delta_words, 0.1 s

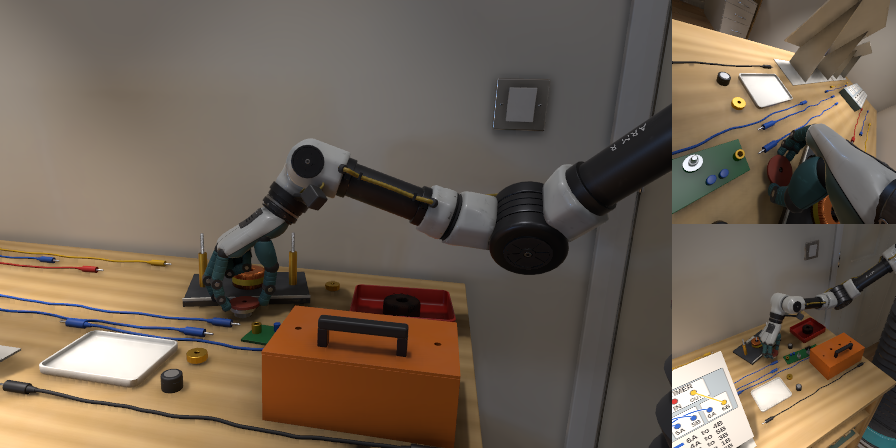R -130 289 707, 0 100 0, -96 0 -26, 40, tips 15 19 124, 24 74 125, 6 75 125, -10 40 59, -21 40 54. Base. Camera 1138, 1 23 97, 100 -3 0

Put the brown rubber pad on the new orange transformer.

R up 21 tipnear 1 cw 3 close 15t500506499i500497500m500497499r500500500l500500499 B500500500
